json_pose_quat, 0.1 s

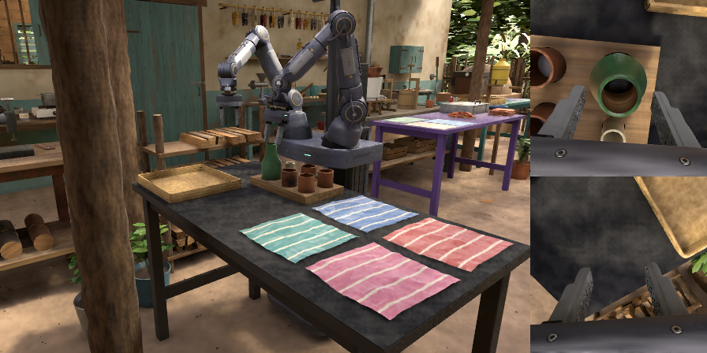R 419 -190 242, 0 0 -100, 87 -50 0, 51. L 374 54 192, 22 0 -97, -1 -100 0, 64. Base. Camera 1348 1259 480, -59 -76 -27, -79 62 -1
{"right": {"position": [0.419, -0.190, 0.242], "rotation": [0.001, -0.866, -0.500, 0.001], "gripper": 0.051}, "left": {"position": [0.374, 0.054, 0.192], "rotation": [0.000, -0.994, 0.005, -0.112], "gripper": 0.064}, "base": [0.000, 0.000, 0.000]}

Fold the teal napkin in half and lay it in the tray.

{"left": {"position": [0.390, 0.065, 0.212], "rotation": [-0.001, -0.993, 0.053, -0.104], "gripper": 0.061}}
